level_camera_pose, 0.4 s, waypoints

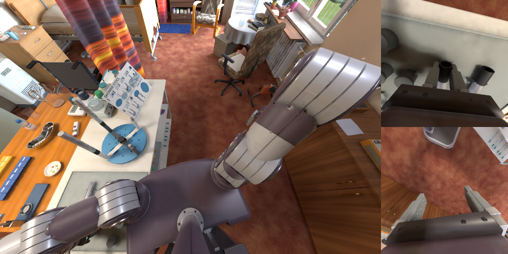R 332 535 301, 0 100 -1, -74 1 67, 94. L -543 900 -148, 0 100 7, -100 0 1, 28. Base. Camera 930, 0 87 50, 100 0 0
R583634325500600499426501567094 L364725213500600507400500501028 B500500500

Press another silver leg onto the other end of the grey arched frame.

L365714213500600507400500501000
